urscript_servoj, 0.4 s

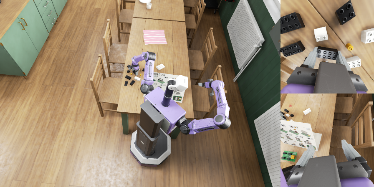R joints 158 37 42 106 -11 -53 -12, 506 -70 1091, 31 57 -76, 88 -48 0, 94. L joints 139 30 -58 100 47 -46 -84, 264 643 768, 0 0 -100, -13 -99 0, 62. Torso joints 635. Base. Camera -642 -405 2431, 38 39 -84, 76 -65 4
servoj([2.7496, 0.6394, 0.7357, 1.8443, -0.1997, -0.9300, -0.2033]) # right
rq_move(0) # right
servoj([2.4227, 0.5208, -1.0111, 1.7492, 0.8164, -0.7999, -1.4733]) # left
rq_move(86) # left
set_torso([0.635])
set_base([0.000, 0.000, 0.0000])

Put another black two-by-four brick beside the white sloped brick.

rq_move(35) # left
set_base([0.000, 0.000, 0.0001])
